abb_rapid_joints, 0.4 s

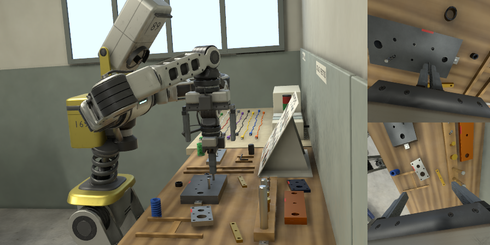R joints 116 61 -93 115 -70 102 -32, 370 -250 246, 0 0 -100, 100 -3 0, 110. L joints 93 30 -103 124 -94 79 -87, 319 73 65, 0 0 -100, 0 100 0, 7. Torso joints 414. Base. Camera 564 -1435 485, -21 96 -16, 98 21 -7
T_ROB_R: MoveAbsJ [116.1,60.6,-93.5,115.1,-70.2,101.9,-32.4], vmax, fine, tool0;
T_ROB_R: g_MoveTo 110.0;
T_ROB_L: MoveAbsJ [93.2,30.4,-102.6,123.7,-93.6,79.4,-86.9], vmax, fine, tool0;
T_ROB_L: g_MoveTo 6.5;
Set_torso [414.0];
Set_base [0.0,0.0,0.0];

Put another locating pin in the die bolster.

T_ROB_L: MoveAbsJ [91.8,30.2,-103.7,123.2,-95.5,78.5,-86.7], vmax, fine, tool0;
T_ROB_L: g_MoveTo 0.0;
Set_base [-0.1,0.0,0.0];
